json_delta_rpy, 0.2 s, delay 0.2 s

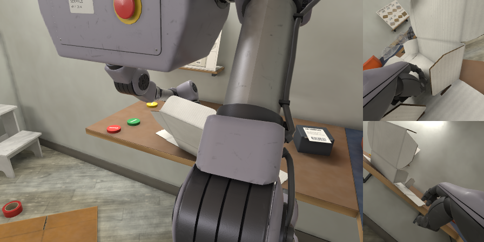R 192 -269 841, 63 9 -77, 76 11 64, 41, tips 15 34 124, 25 93 126, 5 87 125, -14 87 122, -37 87 109. L 462 64 829, -2 -2 -100, 47 88 -2, 0, tips 33 -78 95, 26 -110 121, 5 -40 64, -11 -38 59, -27 -36 54. Base. Camera -383 -290 1350, 81 42 -42, 46 -89 2

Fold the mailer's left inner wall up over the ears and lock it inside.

{"right": {"grip": 0.40, "index": {"index_x": 0.6, "index_y": -1.0, "index_z": -0.9}}, "left": {"index": {"index_x": 0.0, "index_y": -0.9, "index_z": 1.0}}}
